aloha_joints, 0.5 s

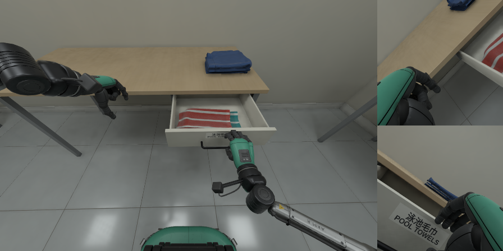R joints 7 55 -44 133 -53 -56 92, 471 -158 766, 71 3 -71, 71 1 71, 39, tips 15 19 124, 21 73 126, 4 74 125, -12 74 122, -27 77 109. L joints 109 80 -89 128 66 -58 43, 519 234 923, 14 -3 -99, -96 23 -14, 47, tips 15 -5 125, 15 -89 126, 6 -44 74, -10 -40 66, -21 -39 59. Torso joints 160. Base. Head 0 35. Camera 189 0 1197, 66 0 -75, 0 -100 0
[1.897, 1.400, -1.557, 2.241, 1.147, -1.013, 0.743, 0.49, 0.015, -0.005, 0.125, 0.015, -0.089, 0.126, 0.006, -0.044, 0.074, -0.010, -0.040, 0.066, -0.021, -0.039, 0.059, 0.123, 0.966, -0.767, 2.321, -0.927, -0.981, 1.600, 0.41, 0.015, 0.019, 0.124, 0.021, 0.073, 0.126, 0.004, 0.074, 0.125, -0.012, 0.074, 0.122, -0.027, 0.077, 0.109, 0.160, 0.000, 0.000, 0.000, 0.000, 0.612]

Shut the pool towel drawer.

[1.897, 1.400, -1.557, 2.241, 1.147, -1.013, 0.743, 0.48, 0.015, -0.005, 0.125, 0.015, -0.089, 0.126, 0.006, -0.043, 0.073, -0.010, -0.041, 0.066, -0.021, -0.039, 0.059, 0.085, 0.839, -0.844, 2.092, -1.357, -0.964, 1.876, 0.39, 0.015, 0.020, 0.124, 0.021, 0.073, 0.126, 0.004, 0.073, 0.125, -0.012, 0.073, 0.122, -0.027, 0.075, 0.109, 0.160, 0.000, 0.000, 0.000, 0.000, 0.612]
